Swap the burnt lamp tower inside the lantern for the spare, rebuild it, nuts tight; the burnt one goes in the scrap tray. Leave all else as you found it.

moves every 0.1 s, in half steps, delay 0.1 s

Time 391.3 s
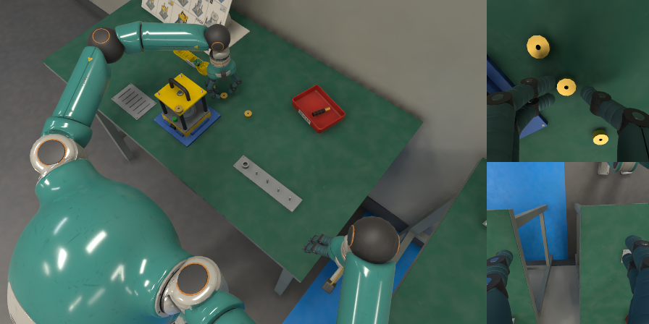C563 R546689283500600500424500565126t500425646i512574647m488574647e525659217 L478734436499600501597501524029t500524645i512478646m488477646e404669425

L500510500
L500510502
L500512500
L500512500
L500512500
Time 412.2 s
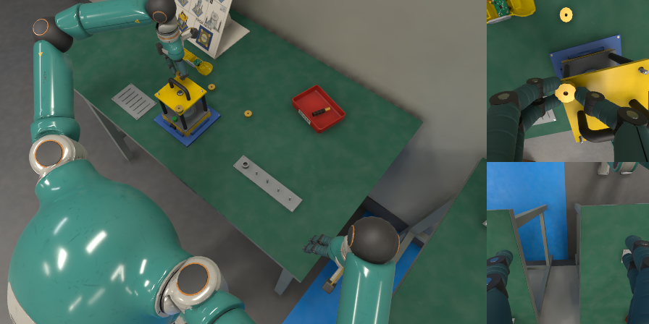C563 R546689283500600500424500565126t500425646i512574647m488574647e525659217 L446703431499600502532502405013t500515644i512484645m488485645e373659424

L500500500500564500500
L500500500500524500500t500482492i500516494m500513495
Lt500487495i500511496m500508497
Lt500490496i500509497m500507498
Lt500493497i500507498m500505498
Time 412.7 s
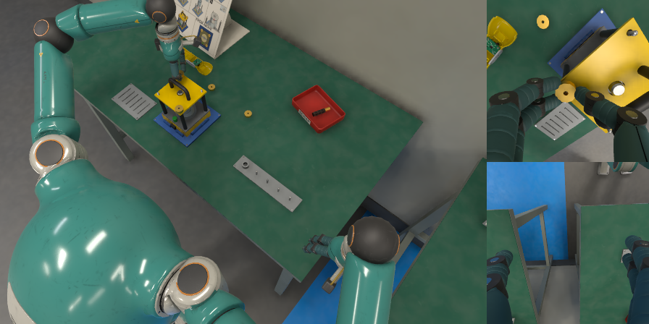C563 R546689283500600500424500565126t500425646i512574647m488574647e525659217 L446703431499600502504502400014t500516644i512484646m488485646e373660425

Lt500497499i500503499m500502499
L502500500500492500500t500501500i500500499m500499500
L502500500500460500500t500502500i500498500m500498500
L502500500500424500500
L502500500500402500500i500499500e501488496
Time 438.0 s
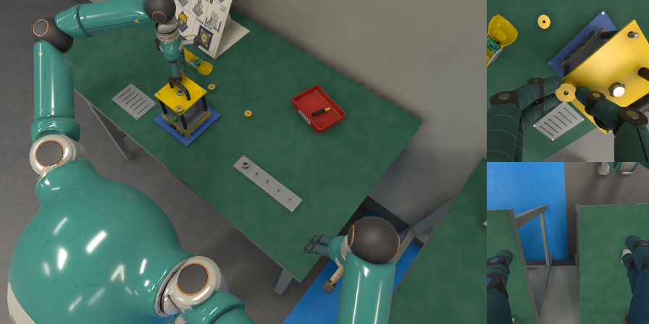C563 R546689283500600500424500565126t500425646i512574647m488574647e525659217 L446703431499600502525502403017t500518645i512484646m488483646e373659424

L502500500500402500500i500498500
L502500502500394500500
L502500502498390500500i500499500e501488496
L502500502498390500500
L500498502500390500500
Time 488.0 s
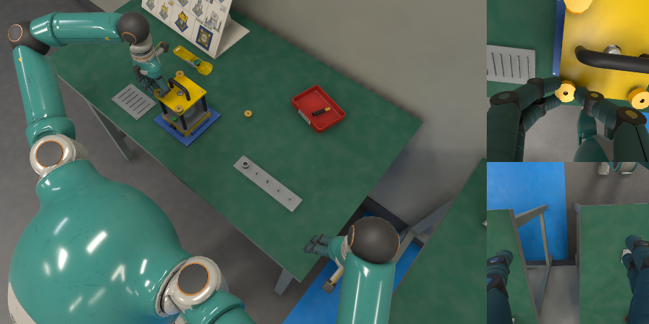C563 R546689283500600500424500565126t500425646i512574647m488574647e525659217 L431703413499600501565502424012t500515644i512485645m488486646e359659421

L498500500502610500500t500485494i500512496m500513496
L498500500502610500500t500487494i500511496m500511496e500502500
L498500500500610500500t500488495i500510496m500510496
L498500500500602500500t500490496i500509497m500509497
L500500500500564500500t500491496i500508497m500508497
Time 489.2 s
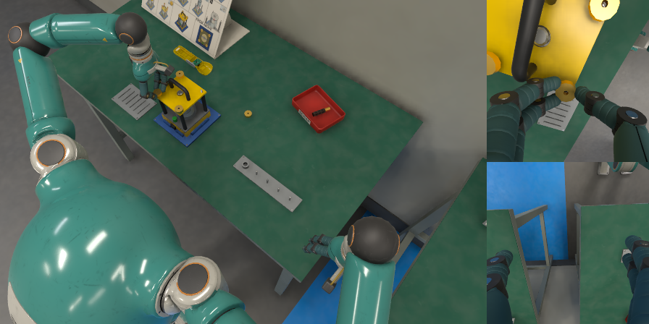C563 R546689283500600500424500565126t500425646i512574647m488574647e525659217 L431703413500600502461502408015t500517645i512484646m488485646e358660421

L502500500500424500500t500503500i500498500m500498500e500492498
L502500500500402500500t500502500i500498500
L502500500498394500500
L502502500498390500500
L502500500500388500500t500499500e500494498
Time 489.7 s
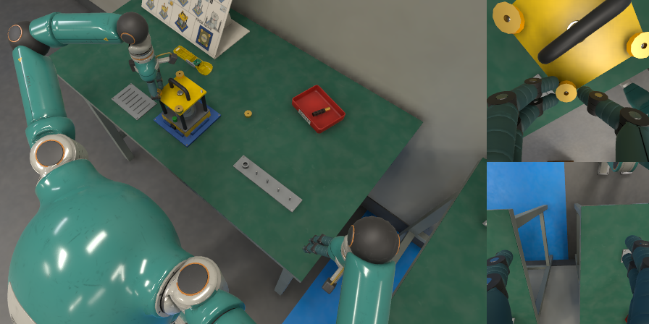C563 R546689283500600500424500565126t500425646i512574647m488574647e525659217 L431703413499600501538502408021t500520645i512481646m488482647e359659421

L502500500500390500500t500501500m500498500
L500500502500390500500t500501500
L500500502500390500500e499490496
L500500502500398500500i500499500
L500498500498436500500
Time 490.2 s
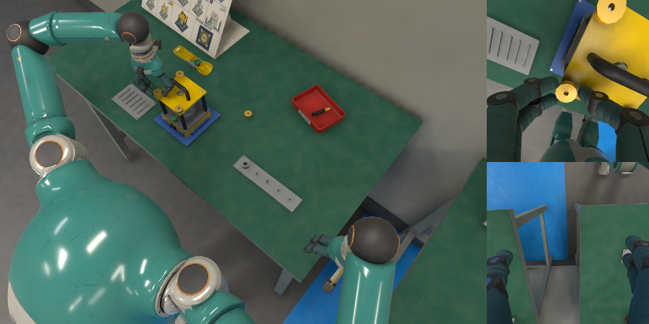C563 R546689283500600500424500565126t500425646i512574647m488574647e525659217 L431703414499600501599501486022t500520645i512481646m488480647e358657420

L500500500
L502500500500496500500t500501500
Li500499500
L500500500
Lt500497500i500503500m500504500
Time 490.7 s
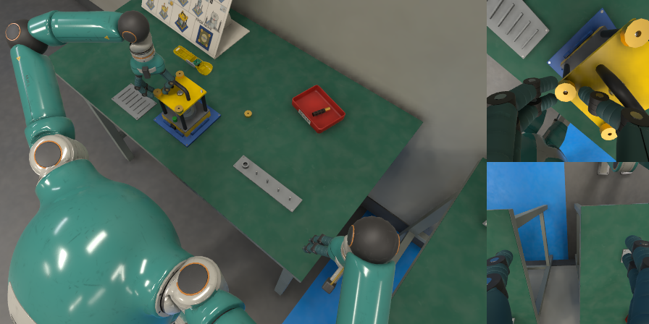C563 R546689283500600500424500565126t500425646i512574647m488574647e525659217 L432703414499600501600501505024t500521645i512480646m488480647e359657420

Li500504500
L500500500500502500500
Li500501499m500502499
L500500500500508500500t500490496i500507497m500508496
L500500500500540500500t500487494i500510496m500511495
L500500500500576500500t500489496i500508498m500509497
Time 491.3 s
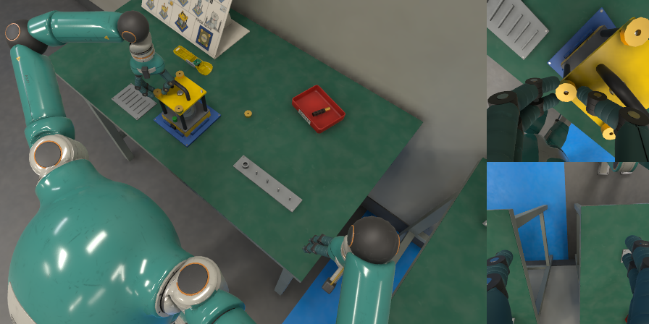C563 R546689283500600500424500565126t500425646i512574647m488574647e525659217 L431703414499600500600501498017t500517644i512483645m488484646e359658420

L500500498500598500500t500487495i500510497m500511497
L498500498500608500500t500484493i500513495m500514495e500500500
L498500500500610500500t500482492i500514494m500515494
L498498500500610498500t500481491i500515494m500516494
L498500500500610498500t500478490i500517494m500518493
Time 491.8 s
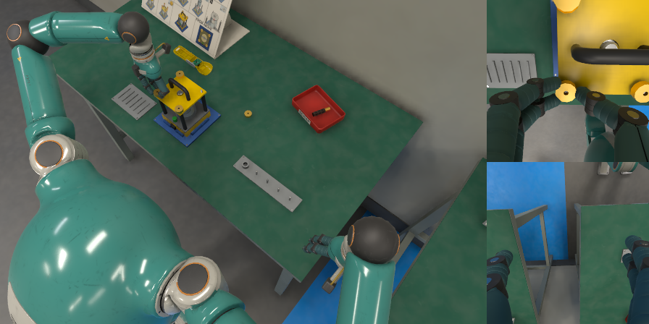C563 R546689283500600500424500565126t500425646i512574647m488574647e525659217 L431703413499600501548502412014t500516644i512485645m488485646e359659421

L498500500502610500500e496500499
L498498500502610500500t500479490i500515494m500517493
L498498500500602500500t500481491i500514494m500515494
L500500500500564500500t500483493i500513495m500514495
L500500500500524500500t500486494i500510496m500511496
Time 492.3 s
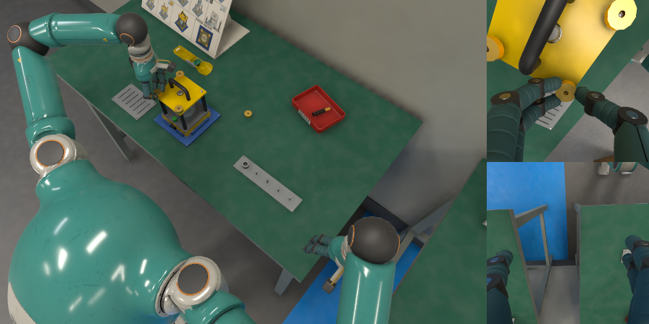C563 R546689283500600500424500565126t500425646i512574647m488574647e525659217 L431703413499600502465502407014t500516644i512485646m488485646e358660421

Lt500491497i500506498m500508498
hold
Lt500493497i500505498m500506498
Lt500497499i500502499m500502499
L500500500500492500500t500501500i500499500m500500499
L500500500500458500500t500502500i500498500m500498500
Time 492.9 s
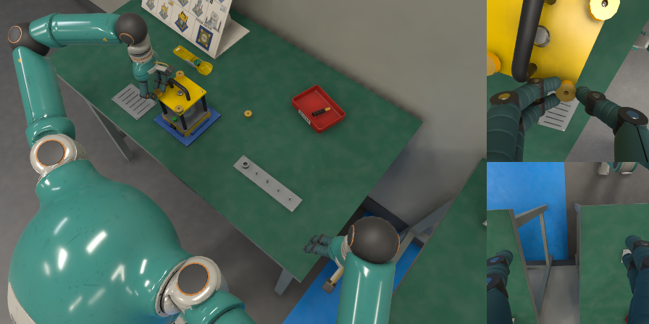C563 R546689283500600500424500565126t500425646i512574647m488574647e525659217 L431703413499600502462502407017t500518645i512484646m488483646e358660421

L502500500500422500500i500498500
L502500500500402500500m500499500e502492498
L502500500498394500500
L502500500498390500500
L502500500500390500500
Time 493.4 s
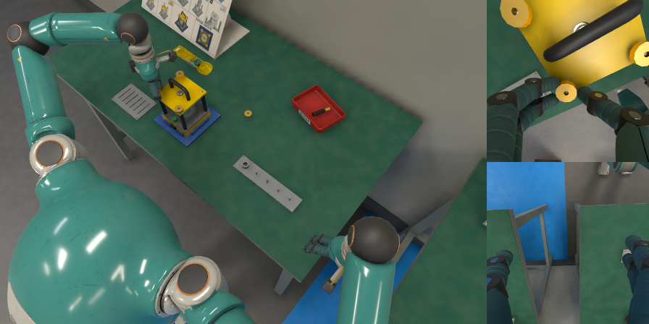C563 R546689283500600500424500565126t500425646i512574647m488574647e525659217 L431703413499600501548501412020t500519645i512482646m488482646e359659421

L502500500500390500500e499490496
L500500502500390500500i500499500m500499500
L500498502500390500500
L500500502498398500500
L502500500498436500500t500501500i500499500m500499500
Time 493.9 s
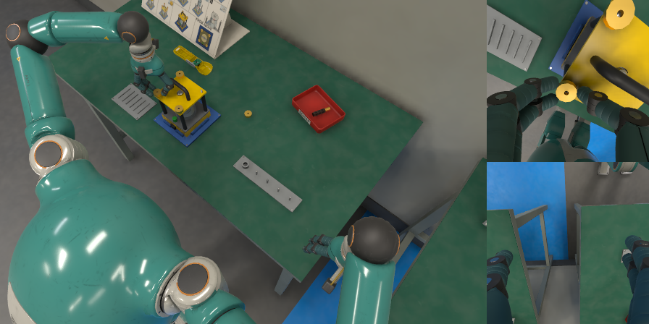C563 R546689283500600500424500565126t500425646i512574647m488574647e525659217 L431703414499600501600501494021t500519645i512481646m488481646e358658420

L500500500500476500500
L500500500t500502500m500499500
hold
Lt500498501i500503501m500504500
Lt500497500i500502500m500503500
L500500500500502500500t500488496i500509497m500510497
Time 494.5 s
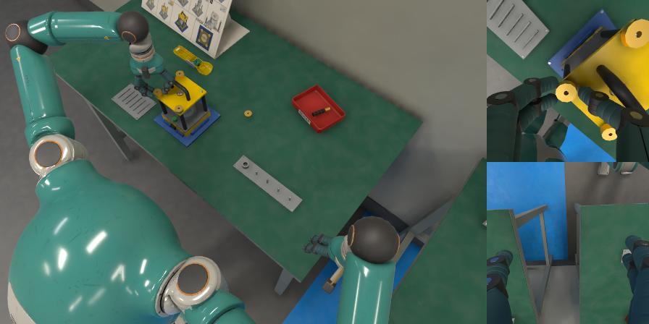C563 R546689283500600500424500565126t500425646i512574647m488574647e525659217 L431703414499600501600501505020t500519645i512482647m488482646e358658420

Lt500498500i500502500m500501500
L500500500500508500500t500491497i500508498m500507498
L500498498500540500500t500483493i500514495m500513495
L500500498500576500500t500479490i500518493m500517493e504500501
L500500498500598500500t500483492i500514494m500514494
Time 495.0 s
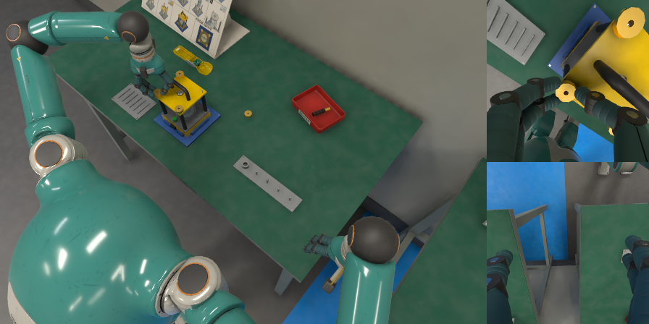C563 R546689283500600500424500565126t500425646i512574647m488574647e525659217 L432703414499600501594501465013t500516644i512485646m488485646e359658420

L498498498500606500500t500484493i500513495m500513495
L498498498500608500500t500486494i500511496m500511496e500500500
L498498500502608500500t500487495
L498498500502610498500i500510497m500510497
L498500500500610500500t500488496m500509497
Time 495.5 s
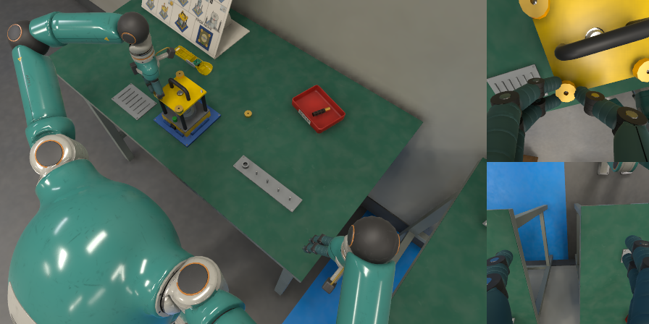C563 R546689283500600500424500565126t500425646i512574647m488574647e525659217 L431703413499600502530502404014t500516644i512485646m488485646e359659421

L498500500500612500500t500489496i500509497
L498500500500604500500t500490496i500508497m500508497e498502500
L498500500500562500500t500492497i500507498m500506498
L500500500500522500500t500493497i500505498m500505498
L500500500500504500500t500494498m500504499
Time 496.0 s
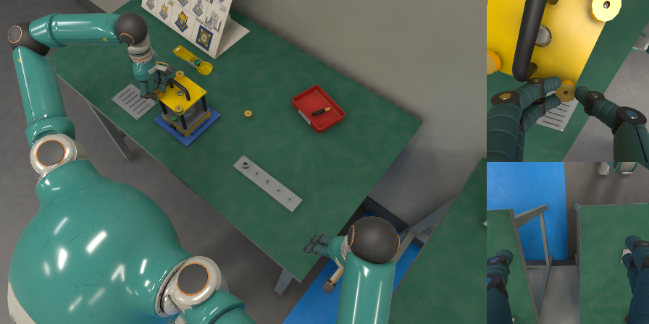C563 R546689283500600500424500565126t500425646i512574647m488574647e525659217 L431703413499600502460502408014t500516645i512484646m488485646e358660421

Lt500495499i500504499
Lt500496499i500503499m500503499
Lt500499500i500501500m500501500
L500500500500492500500t500501500i500499500m500499500
L500500500500460500500t500502500i500498500m500498500
L502500500500424500500t500503500i500497500m500497500
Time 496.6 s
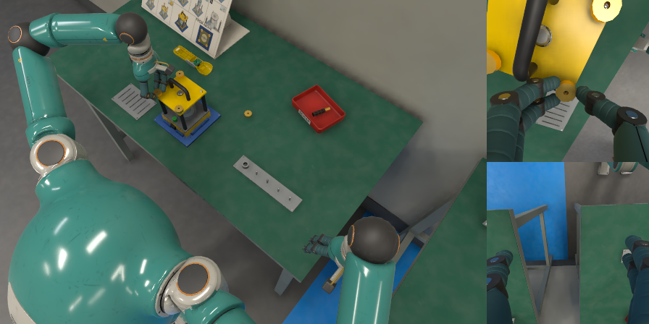C563 R546689283500600500424500565126t500425646i512574647m488574647e525659217 L431703413499600502473502404018t500518645i512482647m488483647e358660421

L502500500500402500500e502492498
L502500500498394500500t500501499
L502500500498390500500
L502500500500390500500t500501500i500499500m500499500
L502500502500390500500e501492496
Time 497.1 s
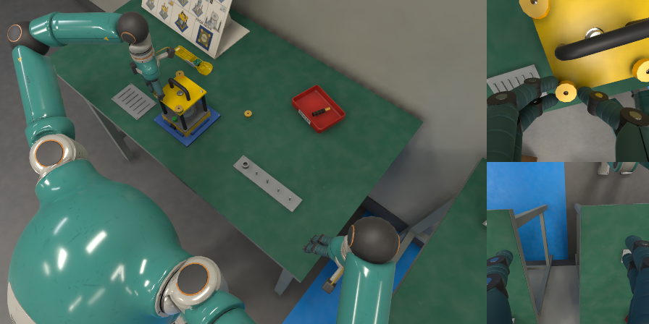C563 R546690283500600500424500565126t500425646i512574647m488574647e525659217 L432703413499600501572502431023t500520645i512480647m488481647e359659421

L502500502500390500500m500499500
L500498502500390500500
L500500502498398500500
L500500500498436500500
L500500500500478500500
